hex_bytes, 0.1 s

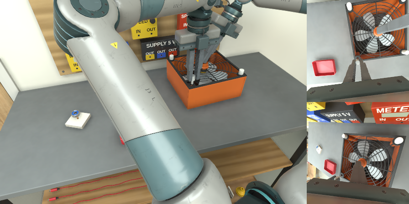R 184 409 719, -45 89 -13, 85 46 26, 0. L 120 399 588, 0 100 0, 96 0 29, 16. Base. Camera 546, -3 66 75, 100 5 0

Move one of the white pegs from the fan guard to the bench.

8008047FE800800800FFF84E75880C800800800FF5800800800
